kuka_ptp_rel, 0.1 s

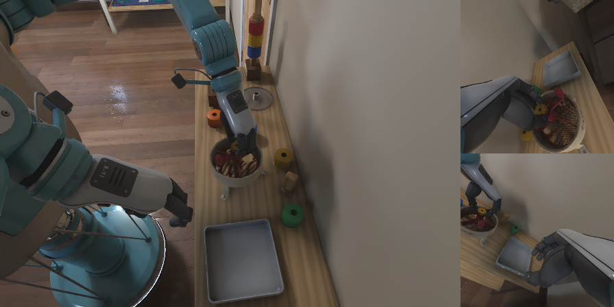R joints 94 27 -74 129 -124 108 -89, 438 -68 243, 0 0 -100, 100 0 0, 36, tips 15 22 124, 24 72 126, 6 72 125. L joints 108 47 -113 104 86 -36 9, 535 152 137, -1 1 -100, -65 76 1, 19, tips 14 -30 124, 24 -63 125, 5 -63 124. Torso joints 256. Base. Camera 562 -191 586, -7 58 -81, 99 11 -1

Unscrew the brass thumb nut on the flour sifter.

R: GRIP(36.6)
L: PTP_REL {A1 -0.55, A2 -0.64, A3 0.91, A4 2.48, A5 -8.73, A6 -4.83, A7 14.46}
L: GRIP(3.9)
